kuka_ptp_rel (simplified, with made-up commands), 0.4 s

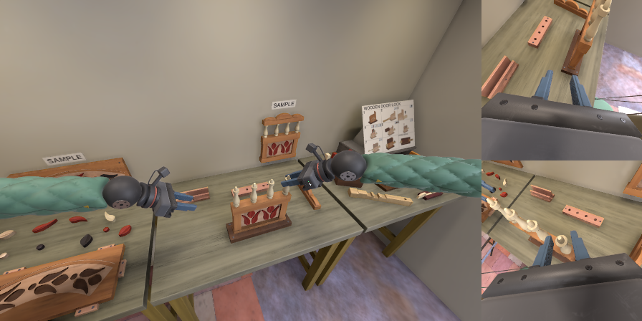R joints 100 79 -112 137 -110 31 16, 603 -244 246, 49 59 -64, 77 -64 -1, 35. L joints 103 62 -121 137 -111 22 12, 573 109 209, 27 -73 -63, -94 -34 -1, 35. Torso joints 711. Camera 147 -12 686, 80 -10 -59, -13 -99 0

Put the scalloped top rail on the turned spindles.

R: PTP_REL {A1 0.75, A2 1.88, A3 0.34, A4 0.65, A5 2.73, A6 0.72, A7 -2.76}
L: PTP_REL {A1 -0.02, A2 0.04, A3 0.04, A4 0.07, A5 -0.12, A6 0.04, A7 0.09}
